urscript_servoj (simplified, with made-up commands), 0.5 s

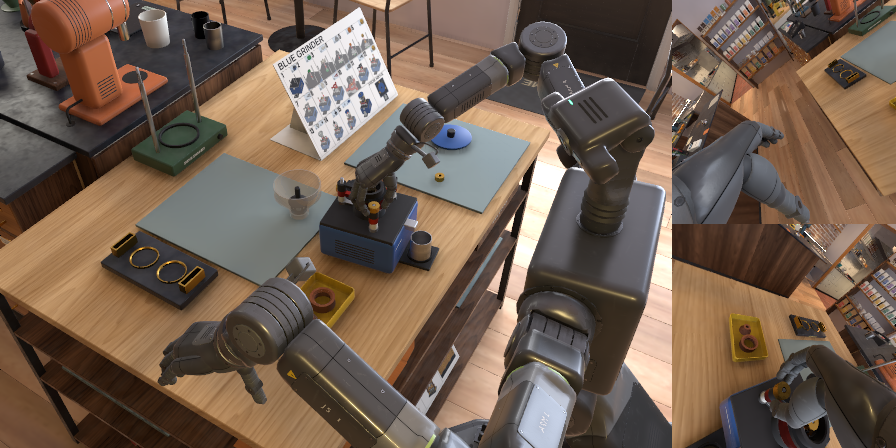R joints 123 52 -123 117 89 -40 23, 452 -151 185, 0 0 -100, 74 68 0, 30, tips 15 24 125, 24 69 125, 7 69 125, -10 40 66, -22 39 59. L joints 11 109 18 93 106 -78 9, 398 488 409, 0 0 -100, -100 0 0, 96, tips 15 12 123, 21 -106 124, 4 -106 125, -13 -107 122, -28 -104 102. Torso joints 296. Base. Camera 27 858 1142, 34 -65 -68, -90 -44 -2
right: servoj([2.1390, 0.9073, -2.1490, 2.0364, 1.5523, -0.6921, 0.4002])
right: rq_move(176)
right: set_thumb([0.015, 0.024, 0.125])
right: set_index([0.024, 0.069, 0.125])
right: set_middle([0.007, 0.069, 0.125])
right: set_ring([-0.010, 0.040, 0.066])
right: set_little([-0.022, 0.039, 0.059])
left: servoj([0.1911, 1.9030, 0.3223, 1.6315, 1.8550, -1.3652, 0.1637])
left: rq_move(0)
left: set_thumb([0.015, 0.012, 0.123])
left: set_index([0.021, -0.106, 0.124])
left: set_middle([0.004, -0.106, 0.125])
left: set_ring([-0.013, -0.107, 0.122])
left: set_little([-0.028, -0.104, 0.102])
set_torso([0.296])
set_base([0.000, 0.000, 0.0000])

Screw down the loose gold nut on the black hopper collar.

right: servoj([1.9278, 0.9520, -1.9045, 1.9049, 1.8736, -0.8098, -0.2436])
right: set_thumb([0.016, 0.025, 0.125])
right: set_middle([0.006, 0.070, 0.125])
right: set_little([-0.021, 0.039, 0.059])
left: servoj([0.1912, 1.9026, 0.3217, 1.6326, 1.8541, -1.3650, 0.1642])
set_base([0.000, 0.000, 0.0001])
